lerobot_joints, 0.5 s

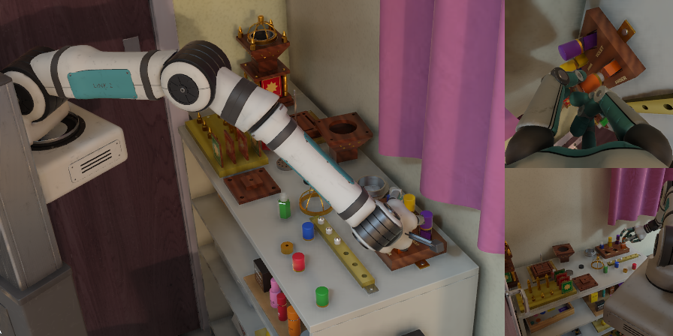R joints 69 74 60 -120 -67 -60, 485 -543 90, 73 32 -61, -58 76 -30, 22, tips 0 -20 148, -22 7 87, -9 -14 111, -12 16 146, -39 -13 146. Torso joints 766. Base. Camera -594 -1286 1115, 57 61 -55, 69 -72 -8
{"j1.pos": 68.8, "j2.pos": 73.5, "j3.pos": 60.3, "j4.pos": -120.2, "j5.pos": -66.9, "j6.pos": -60.4, "grip.pos": 14, "thumb_x.pos": 0.0, "thumb_y.pos": -19.7, "thumb_z.pos": 148.3, "index_x.pos": -21.5, "index_y.pos": 7.3, "index_z.pos": 87.2, "middle_x.pos": -9.4, "middle_y.pos": -14.1, "middle_z.pos": 111.4, "ring_x.pos": -11.7, "ring_y.pos": 16.2, "ring_z.pos": 146.4, "little_x.pos": -38.7, "little_y.pos": -13.0, "little_z.pos": 146.5, "t1.pos": 766.2, "forward.pos": 0.0, "left.pos": 0.0, "turn_left.pos": 0.0}

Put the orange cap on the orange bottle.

{"j1.pos": 68.8, "j2.pos": 73.9, "j3.pos": 59.9, "j4.pos": -120.2, "j5.pos": -66.9, "j6.pos": -60.5, "grip.pos": 12, "thumb_x.pos": 0.0, "thumb_y.pos": -16.3, "thumb_z.pos": 146.3, "index_x.pos": -20.1, "index_y.pos": 6.6, "index_z.pos": 93.4, "middle_x.pos": -11.5, "middle_y.pos": -16.4, "middle_z.pos": 104.8, "ring_x.pos": -10.5, "ring_y.pos": 13.3, "ring_z.pos": 145.6, "little_x.pos": -38.6, "little_y.pos": -13.0, "little_z.pos": 146.4, "t1.pos": 766.1, "forward.pos": 0.0, "left.pos": 0.0, "turn_left.pos": 0.0}
